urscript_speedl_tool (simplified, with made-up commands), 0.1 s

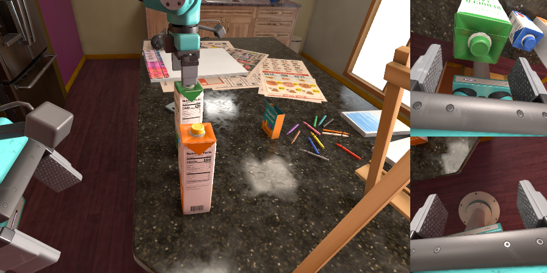R -161 242 170, 46 88 8, 18 0 -98, 94. L -43 252 613, 0 100 -1, 32 -1 -95, 89. Camera 512, 3 60 80, 100 -5 0

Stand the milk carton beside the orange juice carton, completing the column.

right: speedl(in_tool([0.000, 0.000, 0.000, 0.00, 0.00, 0.00]), a=5)
right: rq_move(0)
left: speedl(in_tool([0.017, -0.014, 0.110, 0.00, 0.00, 0.00]), a=5)
left: rq_move(28)
